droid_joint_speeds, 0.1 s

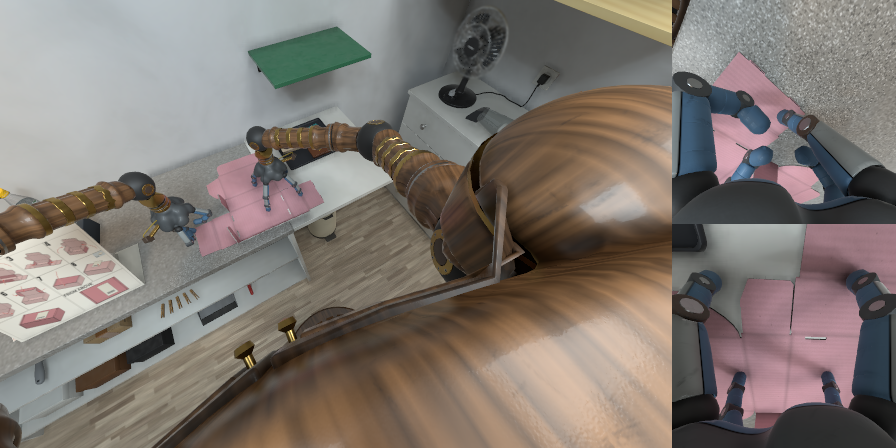R joints 26 65 -94 69 68 -77 -89, 768 -118 18, 0 0 -100, -72 70 0, 195, tips 0 -110 179, 110 0 179, 0 109 179, -110 0 178. L joints 39 86 -121 86 88 -59 -43, 720 256 52, 1 0 -100, 3 100 0, 14, tips 0 0 178, 34 0 132, 0 -34 132, -34 0 132. Torso joints 523. Base. Camera 93 -32 848, 40 -24 -88, -51 -86 0

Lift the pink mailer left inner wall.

[0.00, 0.00, 0.00, -0.02, 0.00, 0.01, -0.01, 0.05, 0.000, 0.000, 0.000, 0.000, 0.000, 0.000, 0.000, 0.000, 0.000, 0.000, 0.000, 0.000, 0.18, 0.00, -0.12, 0.19, -0.12, 0.10, 0.05, 0.93, 0.000, 0.000, 0.000, 0.000, 0.000, 0.000, 0.000, 0.000, 0.000, 0.000, 0.000, 0.000, 0.003, 0.000, 0.000, 0.00]
